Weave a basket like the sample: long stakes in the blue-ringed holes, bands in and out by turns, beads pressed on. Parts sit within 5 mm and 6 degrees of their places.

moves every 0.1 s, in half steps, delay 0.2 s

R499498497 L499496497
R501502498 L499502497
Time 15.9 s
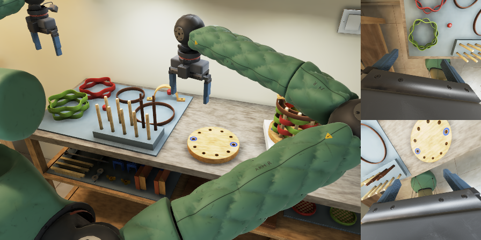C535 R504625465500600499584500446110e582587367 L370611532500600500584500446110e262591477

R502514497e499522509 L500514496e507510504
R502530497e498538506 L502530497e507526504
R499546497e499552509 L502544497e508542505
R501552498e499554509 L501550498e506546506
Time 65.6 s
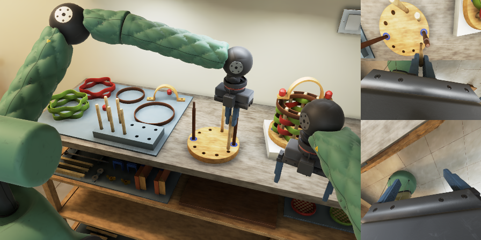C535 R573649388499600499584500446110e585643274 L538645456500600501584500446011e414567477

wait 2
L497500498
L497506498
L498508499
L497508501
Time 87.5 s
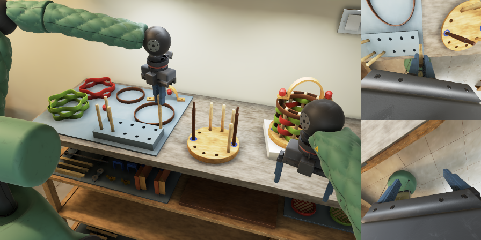C535 R573650388499600499584500446110e585643273 L481637476499600501581501441011e354565491

L600506445e620496480
L600508445501496498500e621500475
L600508445501496498500e618504472
L599508447501496498500e618510469
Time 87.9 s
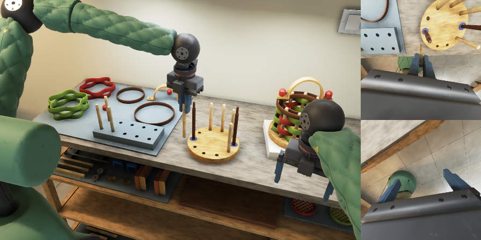C535 R573650388499600499584500446110e585643273 L503639465499600500582501443011e377562486

L591508452501496498500e608512470
L571514460e589516477
L545518474498498499500e564518486
L519518489
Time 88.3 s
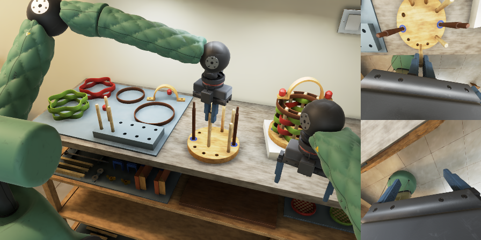C535 R573650388499600499584500446110e585643274 L523641454499600501584501446011e398562479

L504512498
L497506501501500498500
hold
L497496498
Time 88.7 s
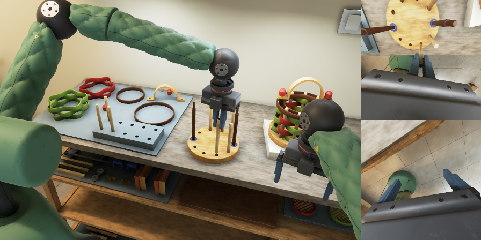C535 R573649388499600499584500446110e585643274 L527645452500600500584500446011e405563478

hold
hold
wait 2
L497496501
hold
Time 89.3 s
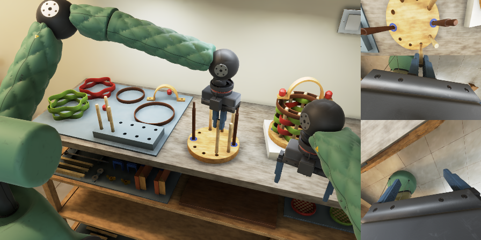C535 R573650388499600499584500446110e585643274 L527645452500600500584500446011e405563478

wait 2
L497500501
L499504502
L499508502
L498508499
L497508498
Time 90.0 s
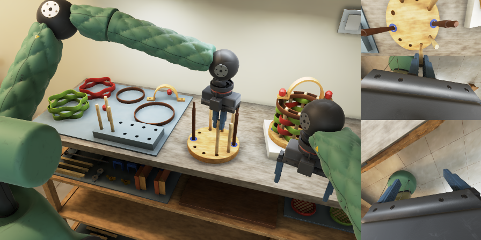C535 R573649388499600499584500446110e585643274 L527646452500600500584500446011e405564478

L497508498
L497508501
L497508501
L497508501
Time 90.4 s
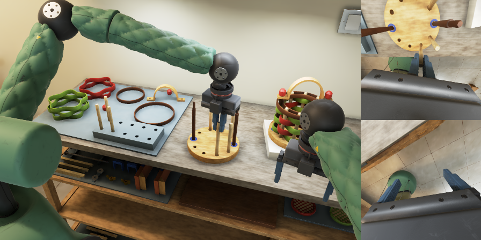C535 R573649388499600499584500446110e585643274 L527648452500600500584500446011e406564478

L497510498
L497508498
L497508498
L497506501
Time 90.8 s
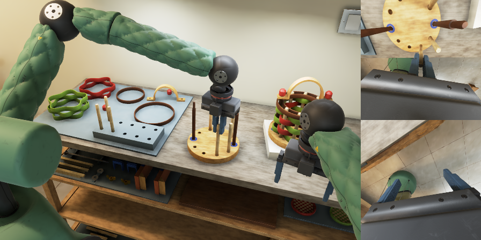C535 R573650388499600499584500446110e585643274 L527651452500600500584500446011e406566479

L497504501
L497502501500500500517e516504498
hold
hold
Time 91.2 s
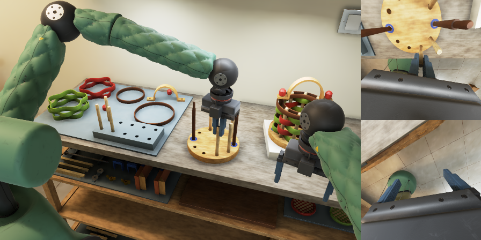C535 R573650388499600499584500446110e585643274 L527652452500600500584500446011e407566480

hold
hold
hold
L497480498
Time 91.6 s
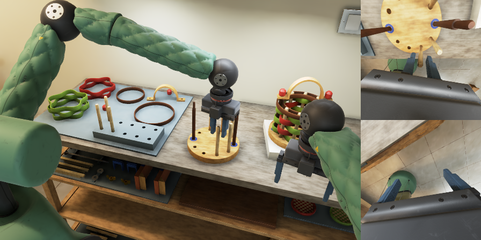C535 R573650388499600499584500446110e585643273 L527653452500600500584500446028e407565479

L497460498
L496434500e499490490
L492420502e494486487
L480426506e485486493
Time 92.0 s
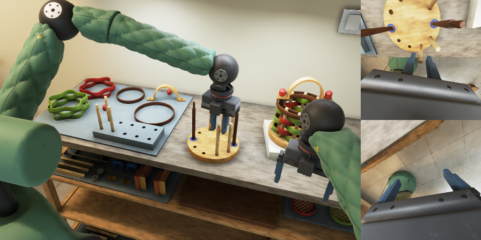C535 R573650388499600499584500446110e585643274 L527648452500600500584500446028e406565479

L462448511e473492504
L434472521500502500500e450496518
L409488530500504500506e428500530
L395496534500504500500e413502535
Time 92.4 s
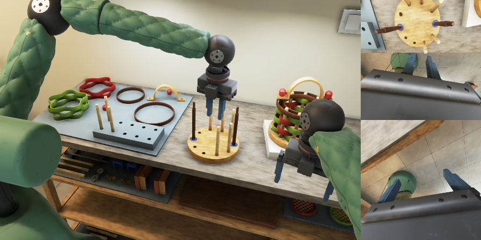C535 R573650388499600499584500446110e585643274 L522635454500600500584500446028e400560477

L390500534500504500500e410506532
L392502535500504500500e409510530
L392502535499504502500e408514529
L391502537499504502500e406516527
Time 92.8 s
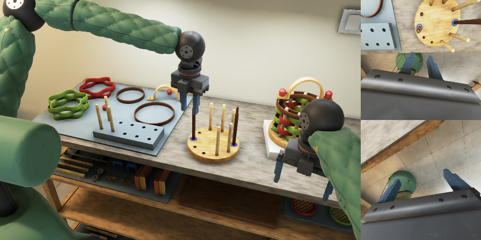C535 R573649388499600499584500446110e585643274 L501635461501600501583500444034e380559483

L391502537500506500500e403520525
L392502535e403524521
L390502534499504502500e403528518
L389502535499504502500e402532515
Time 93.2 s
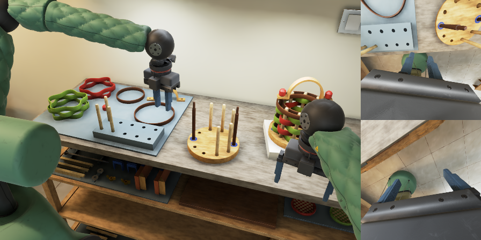C535 R573649388499600499584500446110e585643273 L479636469501600500581499441034e358562488

L392500535502504501500e401534513
L392502535502504501500e401538510
L392502535499504502500e401542505
L393502536499504502500e404546502
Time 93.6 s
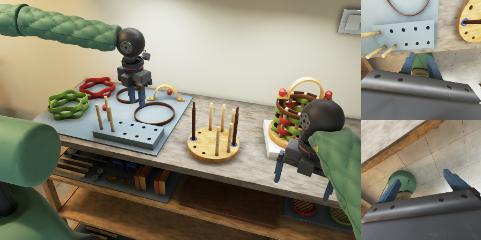C535 R573649388499600499584500446110e585643273 L457637476500600501579500439034e334568491

L400502533500504500500e409548501
L422510526e431542500
L447518516500502500500
L477518506
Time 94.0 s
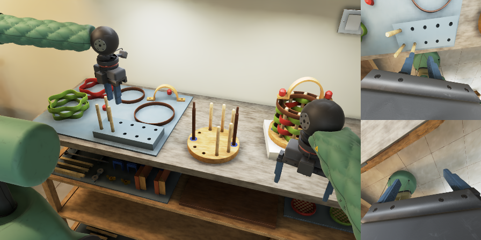C535 R573649388499600499584500446110e585643273 L436638483501600500577500436034e312577491

L492512502
hold
hold
hold
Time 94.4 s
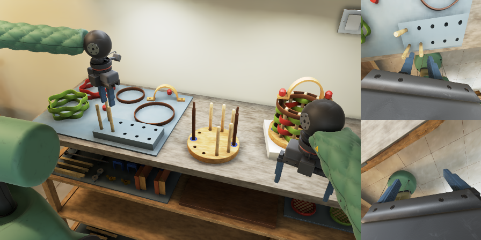C535 R573650388499600499584500446110e585643273 L432641485500600500577500436034e306582491

L498508499
L498520499
L498536499
L498542499e511508512
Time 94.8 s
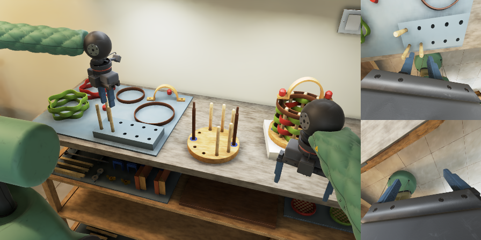C535 R573649388499600499584500446110e585643273 L432643485500600500577500436034e306583491

L497540498500500500500
L497526498
L498512499
hold
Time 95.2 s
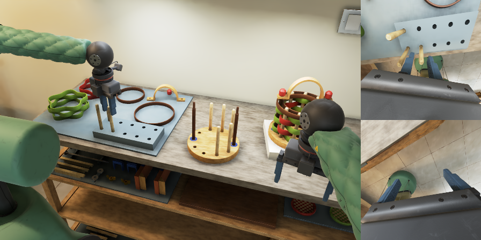C535 R573649388499600499584500446110e585643273 L432651484500600500577500436034e306584493

hold
L496498500500500500466
hold
hold
hold
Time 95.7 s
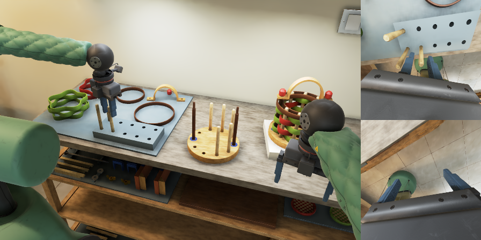C535 R573650388499600499584500446110e585643273 L432652484500600500577500436034e306585494

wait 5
L498498499
hold
hold
hold
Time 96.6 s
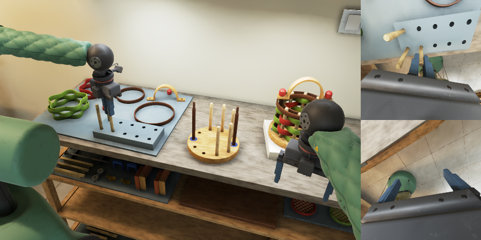C535 R573649388499600499584500446110e585643273 L432652484500600500577500436011e306585494

L498484499
L498466499
L498440499e505482489
L498424499e507474485
L508424498e518470488
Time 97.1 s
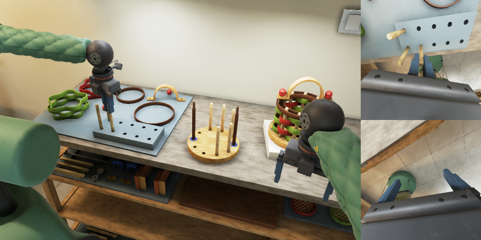C535 R573650388499600499584500446110e585643273 L432648484500600500577500436011e306584493

L523442501500496500500
L551466502500494500500
L573488502500492500500
L592504502500490500500e602464511
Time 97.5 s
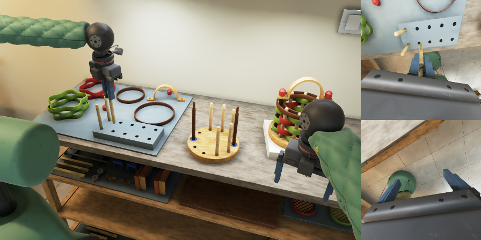C535 R573649388499600499584500446110e585643273 L436634484500600500578500437011e308579490

L603508502501488498500e612464511
L606508502501488498500e618470509
L607510505501488498500e618478509
L605512506501488498500e619486508
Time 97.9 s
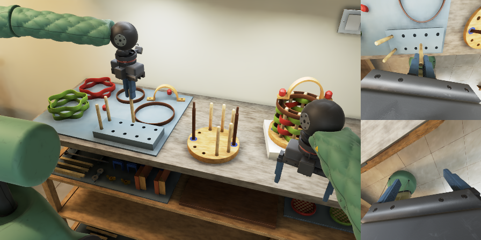C535 R573650388499600499584500446110e585643273 L456635485499600500582501443011e327571492

L607510505501490498500e620490506
L605510503501490498500e618494502
L604508501501488498500e617498499
L604508501501488498500e618502498
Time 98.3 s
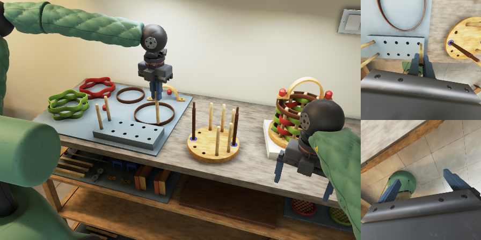C535 R573650388499600499584500446110e585643273 L478638486499600500586501450011e350567492

L605508499501488498500e619506493
L603510495499488497500e616508489
L596512491499490497500e610514488
L569514492501492498500e585516493
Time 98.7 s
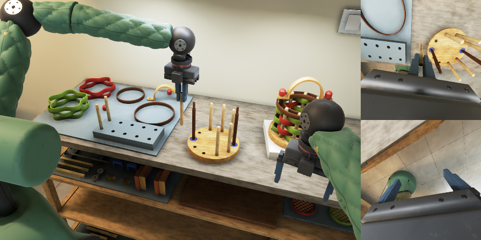C535 R573650388499600499584500446110e585643273 L501640486499600500590501457011e372566491

L540518493e558516499
L517516496e537514502
L501512498
L496506500
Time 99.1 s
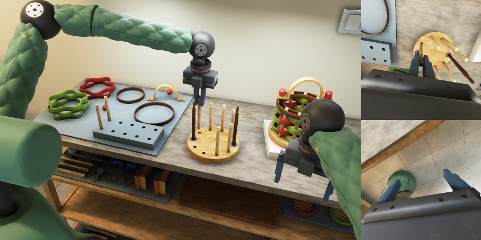C535 R573649388499600499584500446110e585643274 L514644484500600500592501462011e388567489

L498500499
hold
hold
L496498500
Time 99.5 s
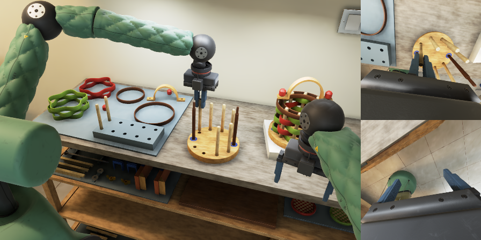C535 R573649388499600499584500446110e585643273 L514645484500600500592500462011e389568489

L496502500
L497506498
L497508498
L497508498
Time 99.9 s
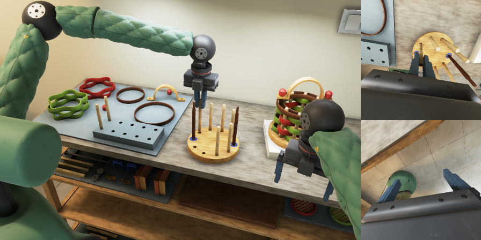C535 R573649388499600499584500446110e585643273 L514646484500600501592500462011e389568489

L496508500
L496508500
L497508501
L498508499
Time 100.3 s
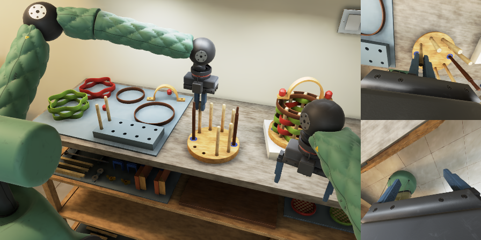C535 R573650388499600499584500446110e585643273 L514648484500600501592500462011e389569490

L498508499
L497508498
L496508500
L497508501
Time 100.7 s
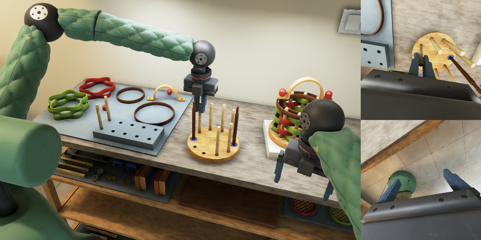C535 R573650388499600499584500446110e585643273 L514650484500600501592500462011e389570490

Le516506501
L498502499500498500517
hold
L497500498500500500500
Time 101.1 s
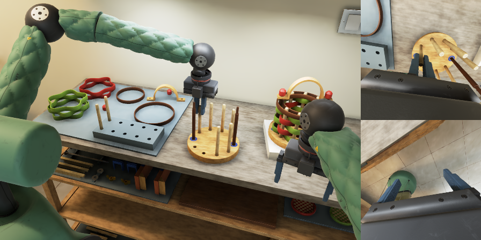C535 R573649388499600499584500446110e585643273 L514652484500600500592500462011e390570491

hold
hold
hold
hold
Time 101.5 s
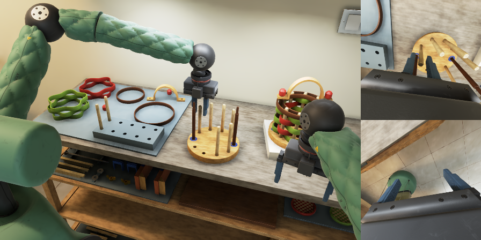C535 R573650388499600499584500446110e585643273 L514653484500600500592500462028e390570491

hold
L497496501
hold
hold
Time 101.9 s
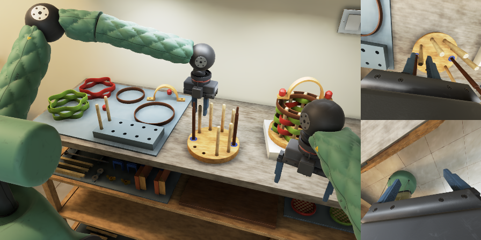C535 R573650388499600499584500446110e585643273 L514653484500600500592500462028e390570491

L498480499
L497462498
L496434500e503488488
L490420501e498482484
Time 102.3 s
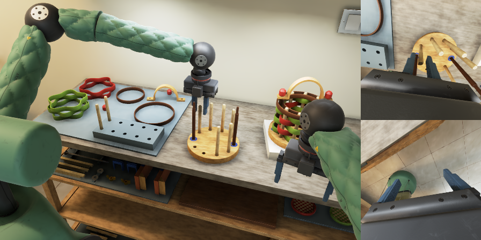C535 R573650388499600499584500446110e585643273 L514650484500600500592500462028e390570491

L479424503e488482490
L460448507e474490500
L431472515e447496509
L406490520500498500506e425502516
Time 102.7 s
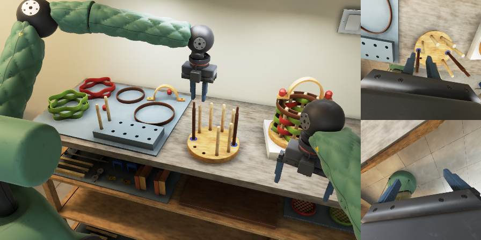C535 R573649388499600500584500446110e585643273 L512637485500600500592500462028e386565488

L390498522e410504518
L386500522e406508516
L386502522499498502500e405512515
L385502523e403516514
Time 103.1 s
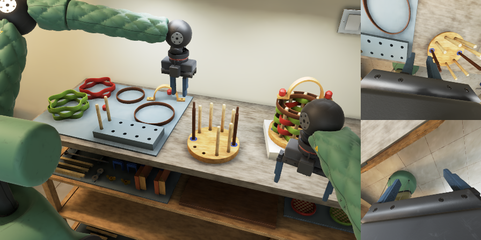C535 R573649388499600499584500446110e585643273 L493635489500600501593500463034e369564490

L385502523500498500500e400518511
L386502522e400522507
L386502522e401526503
L385502523499498502500e399532501
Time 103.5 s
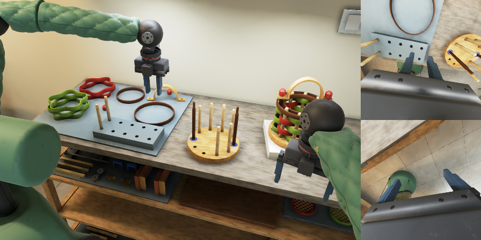C535 R573649388499600499584500446110e585643273 L470636494500600500593500464034e346566492

L385502523e403534499
L388502523e402538496
L386502522500498500500e399560506
L393504522e408576514
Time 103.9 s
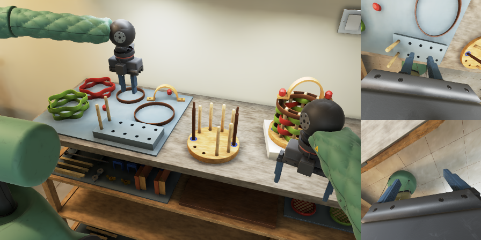C535 R573649388499600499584500446110e585643273 L447637498500600500594500465034e323572491

L415510517e430564512
L445516512
L473518504
L491514499
